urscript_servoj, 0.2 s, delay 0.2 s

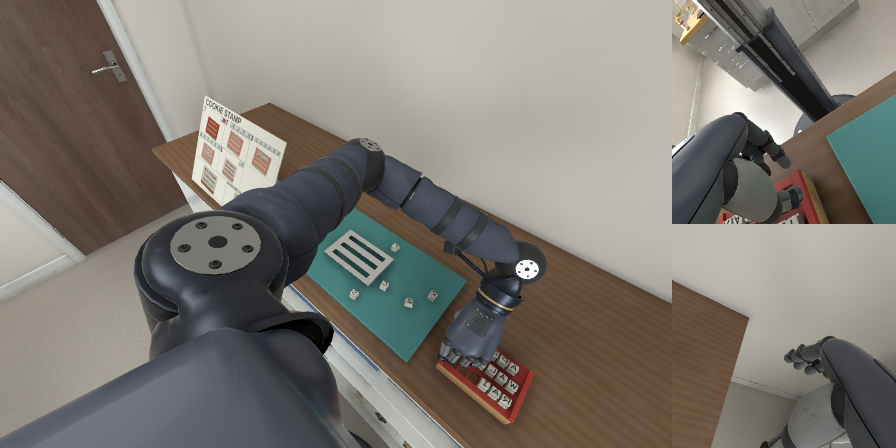R joints 114 52 -75 113 84 -98 61, 486 -199 470, 0 0 -100, 100 0 0, 96, tips 15 -12 123, 21 106 124, 4 106 125, -13 107 122, -28 104 102. L joints 74 35 -98 96 111 -83 -106, 385 121 75, 1 0 -100, 95 30 1, 11, tips 15 -28 124, 15 -65 126, 6 -43 71, -10 -42 63, -21 -39 58. Torso joints 820. Base. Head 59 47. Camera 92 68 650, 35 58 -73, 85 -52 0
servoj([1.9847, 0.9002, -1.3063, 1.9804, 1.4716, -1.7026, 1.0560]) # right
rq_move(0) # right
set_thumb([0.015, -0.012, 0.123]) # right
set_index([0.021, 0.106, 0.124]) # right
set_middle([0.004, 0.106, 0.125]) # right
set_ring([-0.013, 0.107, 0.122]) # right
set_little([-0.028, 0.104, 0.102]) # right
servoj([1.2872, 0.6087, -1.7083, 1.6738, 1.9383, -1.4401, -1.8511]) # left
rq_move(226) # left
set_thumb([0.015, -0.028, 0.124]) # left
set_index([0.015, -0.065, 0.126]) # left
set_middle([0.006, -0.043, 0.071]) # left
set_ring([-0.010, -0.042, 0.063]) # left
set_little([-0.021, -0.039, 0.058]) # left
set_torso([0.820])
set_base([0.000, 0.000, 0.0000])
set_head([1.0249, 0.8228])

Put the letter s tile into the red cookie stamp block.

servoj([1.9832, 0.9010, -1.3075, 1.9831, 1.4697, -1.7014, 1.0575]) # right
servoj([1.2808, 0.9298, -1.7398, 1.8439, 1.9008, -1.4616, -1.9871]) # left
rq_move(227) # left
set_thumb([0.015, -0.029, 0.124]) # left
set_index([0.015, -0.064, 0.126]) # left
set_middle([0.006, -0.043, 0.074]) # left
set_ring([-0.010, -0.041, 0.065]) # left
set_little([-0.021, -0.039, 0.060]) # left
set_torso([0.821])
set_base([0.000, 0.000, 0.0003])
set_head([1.0237, 0.8225])
